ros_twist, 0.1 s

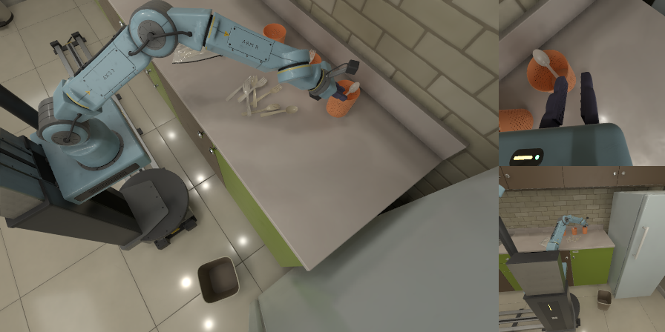R 758 -408 1058, 67 -48 -56, -55 -83 6, 20. Camera 273 -630 1619, 22 32 -92, 82 -58 -1

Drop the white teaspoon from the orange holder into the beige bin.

twist: {linear: {x: 0.074, y: 0.001, z: -0.029}, angular: {x: 0.34, y: 0.16, z: 0.39}}
gripper: {position: 0.020}
